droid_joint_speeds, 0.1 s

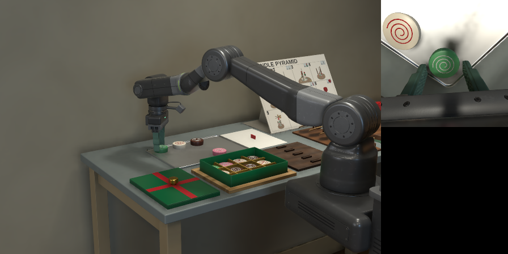R joints -24 83 19 0 78 -28, 784 251 28, 0 0 -100, -79 61 0, 59. Torso joints 536. Base. Camera -1036 982 685, 87 -41 -29, -43 -90 -1

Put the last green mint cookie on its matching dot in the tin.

[0.00, 0.00, 0.00, 0.00, 0.00, 0.00, 0.49, 0.000, 0.000, 0.000, 0.00]
